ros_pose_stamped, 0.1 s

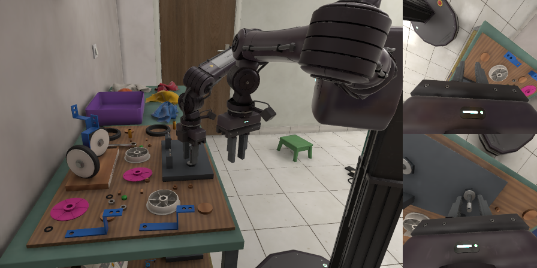R 520 106 63, 0 0 -100, -83 56 0, 36. L 336 264 184, 0 0 -100, 63 77 0, 24. Base. Camera 247 920 531, 25 -88 -40, -96 -29 2
right_pose: {position: {x: 0.5196, y: 0.1065, z: 0.0634}, orientation: {x: -0.470, y: 0.883, z: 0.000, w: 0.001}}
right_gripper: {position: 0.0363}
left_pose: {position: {x: 0.3361, y: 0.2639, z: 0.1835}, orientation: {x: 0.337, y: 0.942, z: 0.000, w: 0.000}}
left_gripper: {position: 0.0244}
base: {forward: 0.0000, left: 0.0000, turn_left: 0.000}

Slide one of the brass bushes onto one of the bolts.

right_pose: {position: {x: 0.5194, y: 0.1056, z: 0.0935}, orientation: {x: -0.469, y: 0.883, z: -0.001, w: 0.000}}
left_pose: {position: {x: 0.3360, y: 0.2639, z: 0.1836}, orientation: {x: 0.337, y: 0.942, z: 0.001, w: 0.000}}
